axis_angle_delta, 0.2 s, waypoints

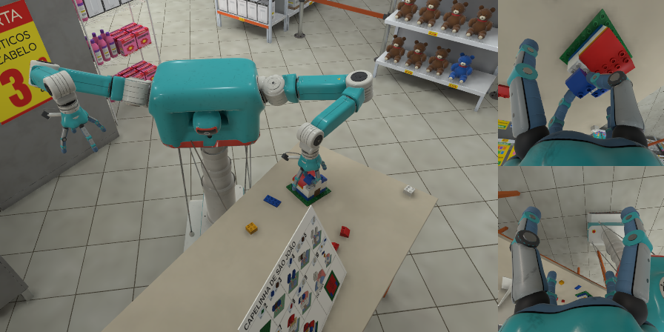R 327 -393 326, 0 0 -100, -70 71 0, 126, tips 0 -73 123, 72 0 123, 0 72 123, -72 0 123. L 344 385 114, -4 8 -100, -82 -57 -1, 25, tips 0 19 122, 75 0 122, 0 -19 122, -75 0 122. Base. Camera 1314 168 1137, -71 -1 -70, 2 100 -3

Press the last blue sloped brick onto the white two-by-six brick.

right position: 0.0 0.0 0.0; index: 0.0 0.0 0.0; middle: 0.0 0.0 0.0; ring: 0.0 0.0 0.0
left position: 0.1 0.1 -0.8; rotation: -0.48 0.88 0.00 0.5; gripper: 1.0; thumb: 0.0 -2.4 -1.5; index: 0.0 0.0 0.0; middle: 0.0 3.4 -2.4; ring: 0.0 0.0 0.0
base: 0.0 0.0 0.0
